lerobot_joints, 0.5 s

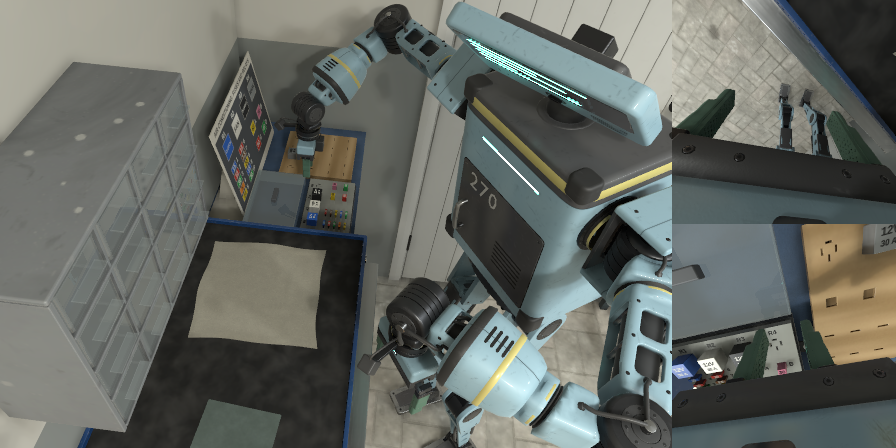R joints 45 93 -70 104 84 -58 43, 277 -556 67, 0 0 -100, -51 -86 0, 40. L joints 95 46 -84 111 90 -95 65, 415 207 251, 0 0 -100, 0 -100 0, 110. Torso joints 518. Base. Camera 727 544 1098, -31 -61 -73, -91 41 5
{"right_j1.pos": 44.9, "right_j2.pos": 92.9, "right_j3.pos": -70.2, "right_j4.pos": 103.7, "right_j5.pos": 84.4, "right_j6.pos": -58.1, "right_j7.pos": 43.2, "right_grip.pos": 36, "left_j1.pos": 94.5, "left_j2.pos": 46.1, "left_j3.pos": -83.9, "left_j4.pos": 110.7, "left_j5.pos": 89.7, "left_j6.pos": -94.5, "left_j7.pos": 64.6, "left_grip.pos": 100, "t1.pos": 517.8, "forward.pos": 0.0, "left.pos": 0.0, "turn_left.pos": 0.0}

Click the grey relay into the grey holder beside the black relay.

{"right_j1.pos": 43.7, "right_j2.pos": 90.7, "right_j3.pos": -69.4, "right_j4.pos": 79.8, "right_j5.pos": 97.0, "right_j6.pos": -58.1, "right_j7.pos": 17.2, "right_grip.pos": 36, "left_j1.pos": 94.5, "left_j2.pos": 46.1, "left_j3.pos": -83.9, "left_j4.pos": 110.7, "left_j5.pos": 89.7, "left_j6.pos": -94.5, "left_j7.pos": 64.5, "left_grip.pos": 100, "t1.pos": 517.8, "forward.pos": -0.1, "left.pos": 0.0, "turn_left.pos": 0.0}
